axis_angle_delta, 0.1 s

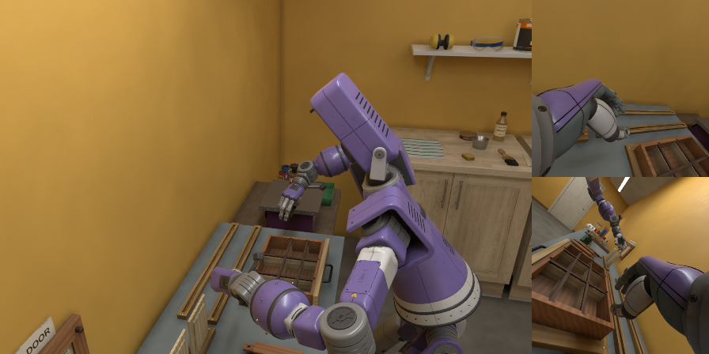R 397 -284 148, 27 45 -85, 16 85 50, 28, tips 15 25 124, 23 68 125, 6 68 125, -10 40 66. L 465 169 207, 0 -82 -58, -100 0 0, 28, tips 15 -25 124, 24 -69 126, 6 -68 125, -10 -40 66. Base. Camera 123 1157 1005, 21 -88 -42, -97 -23 -1

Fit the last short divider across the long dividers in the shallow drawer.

right position: -0.5 -1.0 0.6; rotation: 0.87 -0.06 -0.48 4.2; gripper: 2.8; thumb: 0.0 0.0 0.0; index: 0.0 -0.1 0.1; middle: 0.0 0.0 0.0; ring: 0.0 0.0 0.0
left position: 0.0 0.0 0.0; gripper: 2.9; thumb: 0.0 0.0 0.0; index: 0.0 0.0 0.0; middle: -0.1 0.0 -0.1; ring: 0.0 0.0 -0.1
base: 0.0 0.0 0.0
